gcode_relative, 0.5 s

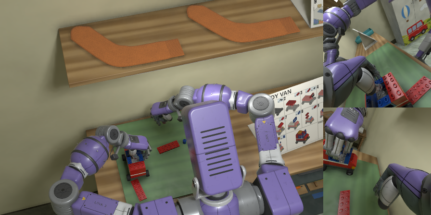R 588 44 891, 0 0 -100, 50 87 0, 0, tips 21 44 80, 17 48 124, 6 43 74, -10 40 66. L 452 160 887, -3 -5 -100, 0 100 -5, 10, tips 15 -33 124, 23 -58 125, 6 -59 125, -10 -43 56. Base. Camera -371 313 2361, 57 -16 -81, -28 -96 0

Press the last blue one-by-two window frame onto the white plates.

T2 G91 G1 X0.1 Y0.0 Z1.0 A0.0 B0.0 C0.0 S16.4
T2 M100 (thumb) -2.2 21.0 6.2
T2 M100 (index) 1.7 -11.7 3.3
T2 M100 (middle) 0.7 -11.0 3.3
